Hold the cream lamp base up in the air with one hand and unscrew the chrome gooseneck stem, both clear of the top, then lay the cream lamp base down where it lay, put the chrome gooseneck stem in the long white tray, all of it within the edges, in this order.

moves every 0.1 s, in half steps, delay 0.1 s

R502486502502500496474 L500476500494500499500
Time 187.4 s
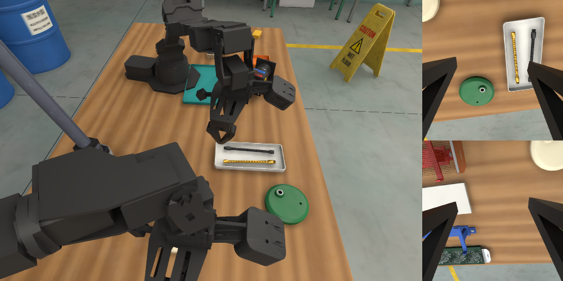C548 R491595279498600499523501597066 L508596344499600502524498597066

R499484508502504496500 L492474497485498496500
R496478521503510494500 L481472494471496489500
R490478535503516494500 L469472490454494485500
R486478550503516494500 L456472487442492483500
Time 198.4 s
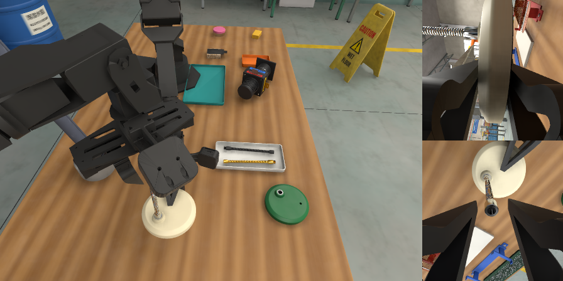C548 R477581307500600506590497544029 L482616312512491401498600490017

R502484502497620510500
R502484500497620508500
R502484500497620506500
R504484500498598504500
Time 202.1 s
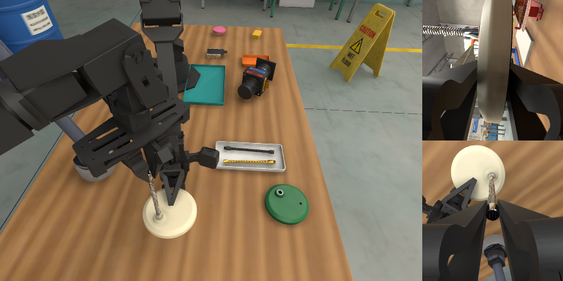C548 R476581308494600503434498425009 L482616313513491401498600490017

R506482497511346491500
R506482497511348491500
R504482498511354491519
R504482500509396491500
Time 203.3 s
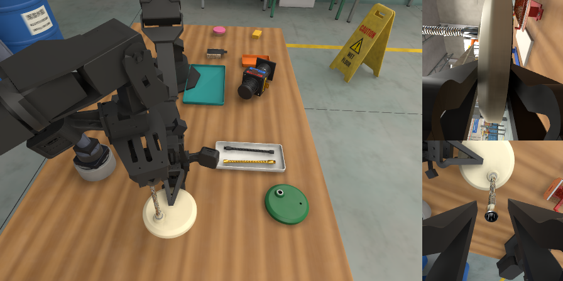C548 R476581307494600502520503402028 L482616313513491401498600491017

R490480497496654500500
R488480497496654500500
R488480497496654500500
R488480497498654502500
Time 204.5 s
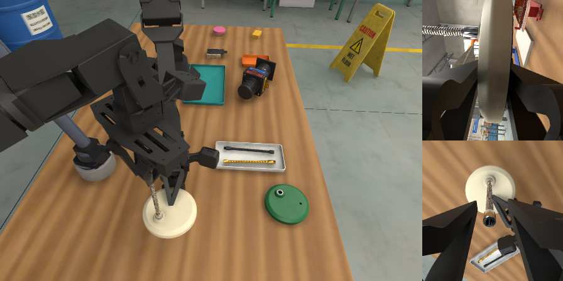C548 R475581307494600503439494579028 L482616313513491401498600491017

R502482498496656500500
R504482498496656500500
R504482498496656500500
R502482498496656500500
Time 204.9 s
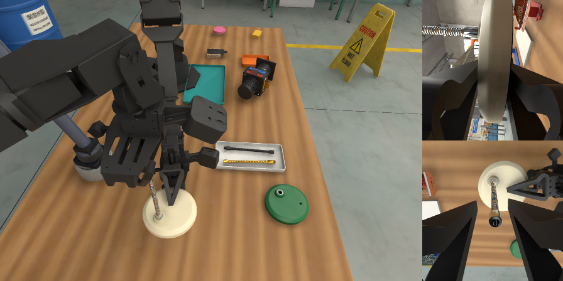C548 R475581307494600502524499597028 L482616313513491401498600491017

R502482498496656500500
R502482498496654500500
R502482498496654500500
R502482498496654500500
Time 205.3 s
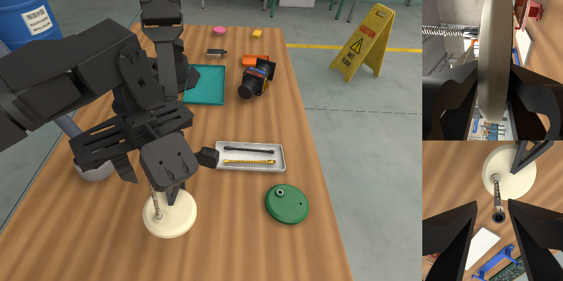C548 R475581307494600502591504542028 L482616313513491401498600491017

R502482498496656500500
R502482498498648500500
R502482500500606498500
R502482498502558498500
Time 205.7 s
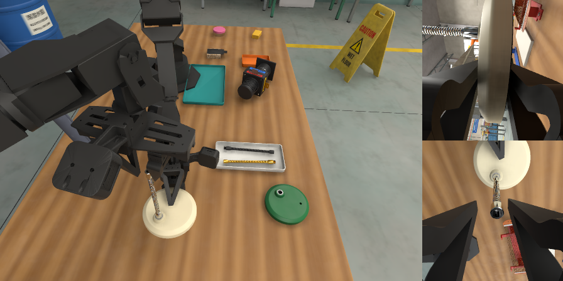C548 R475581307494600502590506458028 L482616313513491401498600491017

R502482498
hold
R502482498504504496472
hold
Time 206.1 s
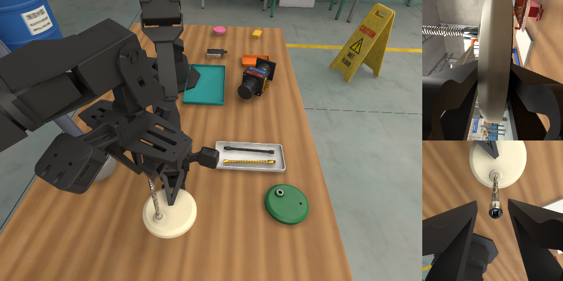C548 R475581307494600502583506445028 L482616313513491401498600491017

hold
hold
hold
hold
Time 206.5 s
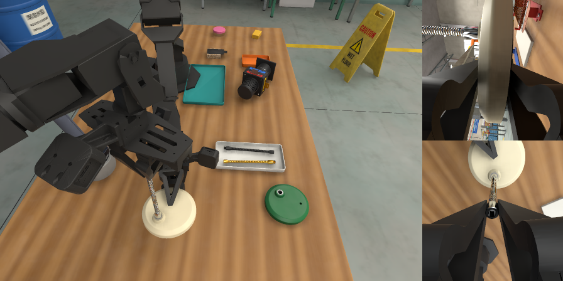C548 R475581307495600502583506444010 L482616313513491401498600491017

R500482500504492496500
R500482500507452495500
R500482500509402493500
R498482500511366491500
R498484502511350491500 L497432494
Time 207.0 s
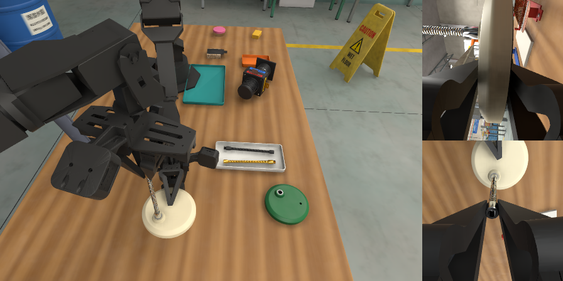C548 R475581307495600502596506473009 L482616313512491401498600491017

R498484502511346491500
R496484502511346491500
R496482502511346491500
R496482500511344493500
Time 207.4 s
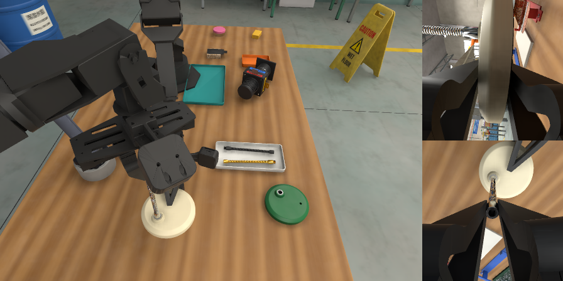C548 R475581307495600503582502557009 L481616313512491401499600491017

R496482500511344493500
R496482500511344491500
R498482500511344491500
R498482498511346491500
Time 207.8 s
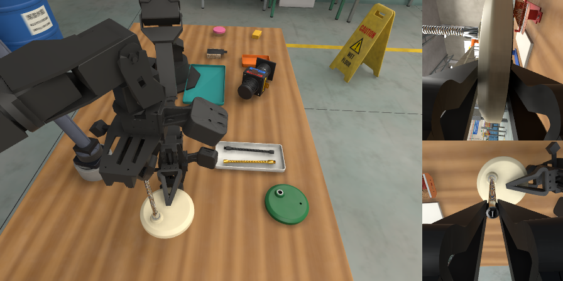C548 R475581307495600503506497600009 L481616312512491401499600491017

R498482498509346491500
R498482498509346491500
R500482498509346491500
R500482498509344491500
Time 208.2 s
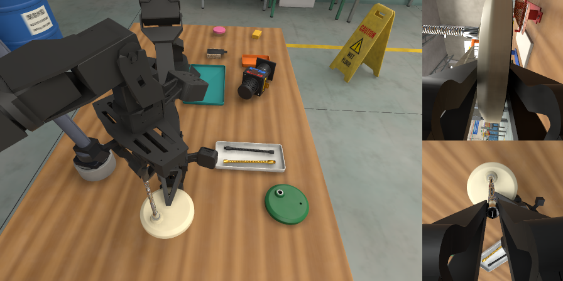C548 R475581308495600503426494567009 L481616312512491401499600490017

R502482496509344491500
R502482498509346491500
R504482498511346491500
R504482498511346491500
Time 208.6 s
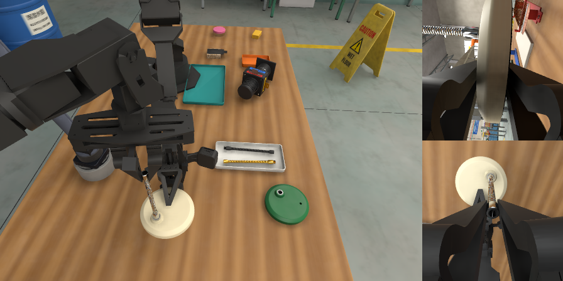C548 R474580308494600503402495483009 L481616312512491401498600490017

R504484498511346491500
R504484498511348491500
R504484498511348491500
R504484498511346489500
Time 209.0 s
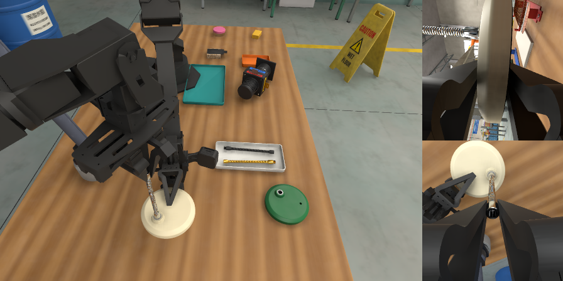C548 R474580308494600502452499412009 L481616313512491401498600491017

R504484498511346489500
R504484498511354491519
R502484500509396493500
R500484500507444495500
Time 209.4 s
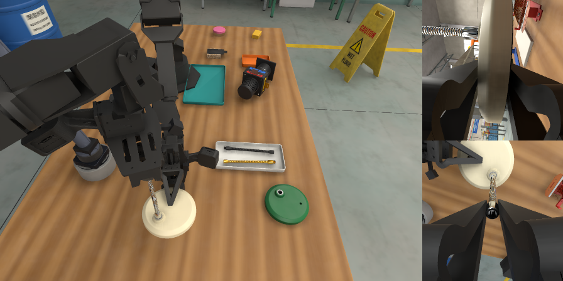C548 R475580307495600502535504407015 L482616313513491401498600491017

R500484500505480495500
hold
hold
R500484496502548498500
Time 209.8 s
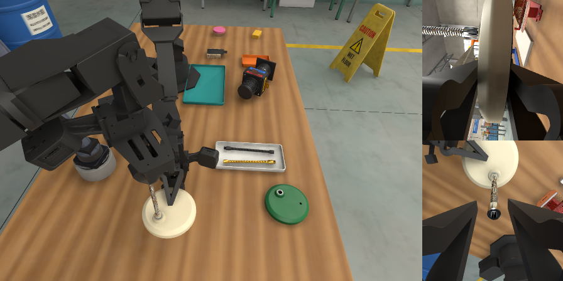C548 R475580308495600503549505413028 L482616313513491401498600491017

R500482496500598500500
R499482494498638500500
R499482492498652502500
R499482490498654502500
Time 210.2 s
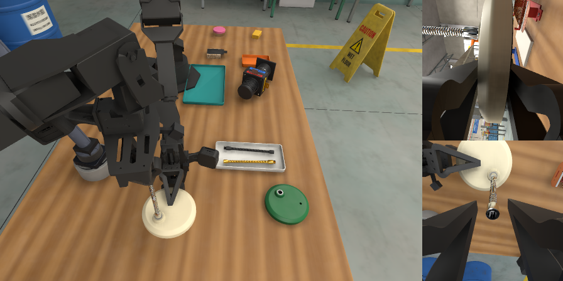C548 R475580308495600503498503400028 L482616313513491401498600491017

R499480490498656502500
R499480490498656502500
R497480492496656502500
R497480492496656502500
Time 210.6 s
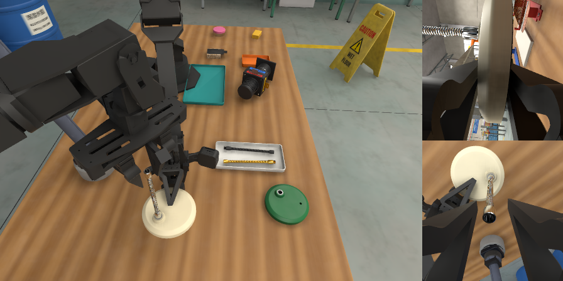C548 R475581307495600503421498439028 L482616313513491401498600491017

R497480494496656502500
R497480494498656502500
R498480496498656500500
R498480496498656500500
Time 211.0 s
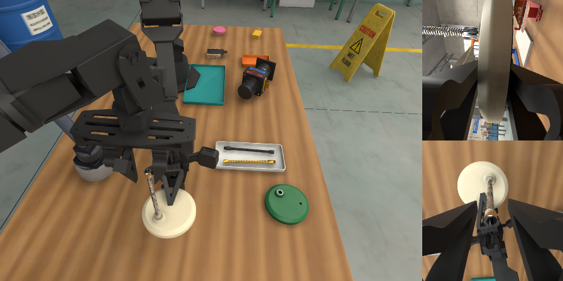C548 R475581307495600503403494524028 L482616313513491401498600491017

R498480496498654502500
R498480496498654502500
R498482498498656502500
R498482498496656502500
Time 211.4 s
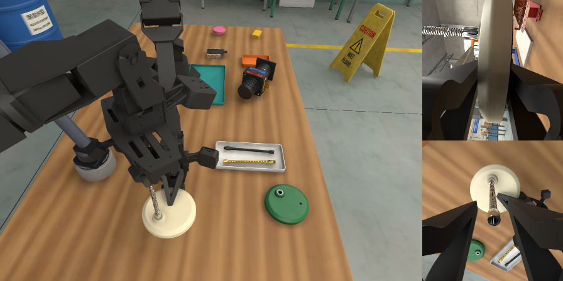C548 R475581307495600503458495591028 L482616313513491401498600491017

R498482498496656502500
R498482498496656502500
R498482500496656502500
R498482500496654500500
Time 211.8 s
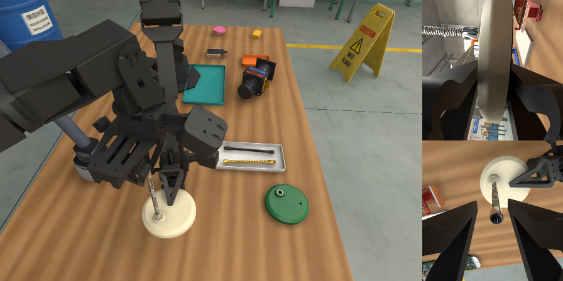C548 R475581307495600503546500589028 L482616313513491401498600491017

R498482500496654500500
R498482500496654500500
R498482500498654500500
R496482500498654500500
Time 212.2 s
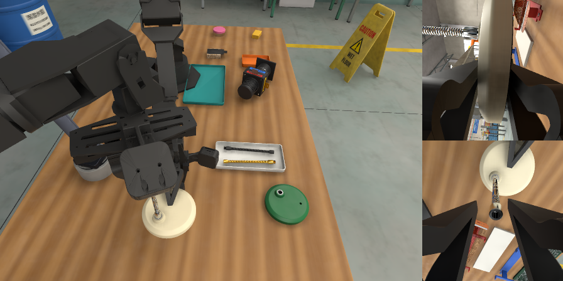C548 R475581307495600502598505520028 L482616313513491401498600491017

R496482500498646500500
R496482500500604500500
R496482498502556498500
hold
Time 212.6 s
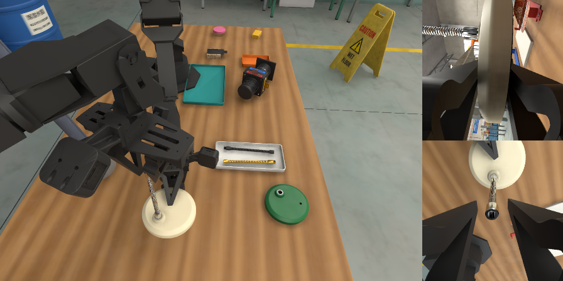C548 R475581307495600503585506447028 L482616313513491401498600491017

hold
R496482498504502496472
hold
hold
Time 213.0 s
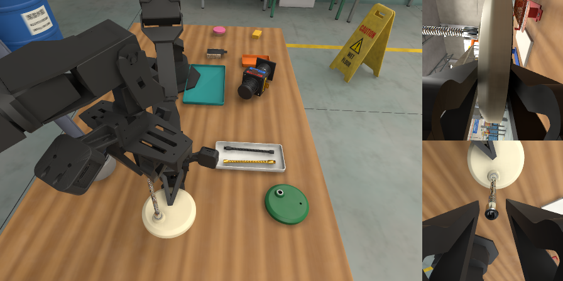C548 R475581307495600503582505444020 L482616313513491401498600491017

hold
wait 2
R496482498504492496500
R496482498505450495500
R496482498507402493500
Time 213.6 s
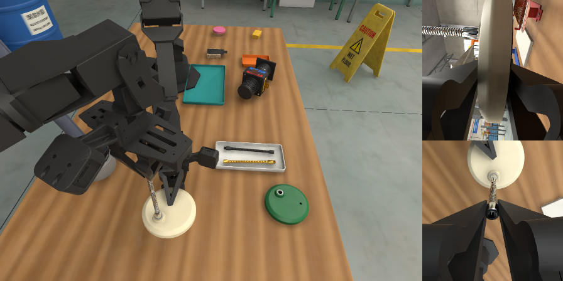C548 R475581307495600503583505444010 L482616313513491401498600491017

R498482498509366491500
R498482500511350491500
R498482500511346491500
R498482498511346491500
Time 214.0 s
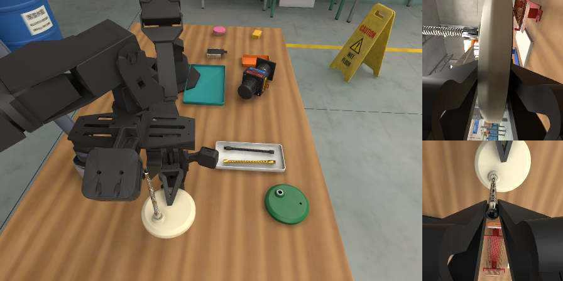C548 R475581307495600503600505505010 L481616313512491401499600491017

R498482498511346491500
R498482498511344491500
R498482498509344491500
R498482496509346491500
